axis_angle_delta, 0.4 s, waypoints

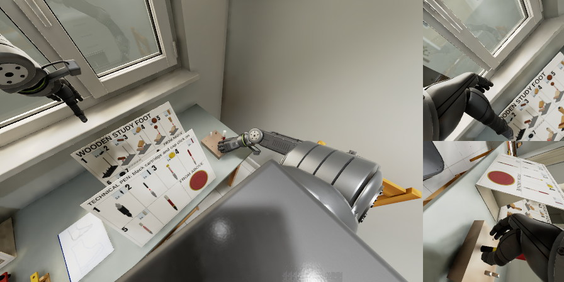R 391 -341 66, 56 -9 -83, 17 98 0, 36, tips 12 15 105, 18 64 105, 3 64 105, -11 64 102, -23 66 92. L 563 75 442, 0 0 -100, -100 0 0, 81, tips 13 10 103, 18 -89 104, 3 -90 105, -11 -90 102, -24 -88 86. Base. Head -36 55. Camera 111 -44 711, 46 -34 -82, -59 -81 0

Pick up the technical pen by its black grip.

right position: 1.9 -0.3 -1.1; gripper: 3.6; thumb: 0.0 0.0 0.0; index: 0.0 0.0 0.0; middle: 0.0 0.0 0.0; ring: 0.0 -0.1 0.0; little: 0.0 0.0 0.0
left position: 0.0 0.0 0.0; rotation: -0.33 0.94 -0.11 0.1
base: 0.0 0.0 0.0
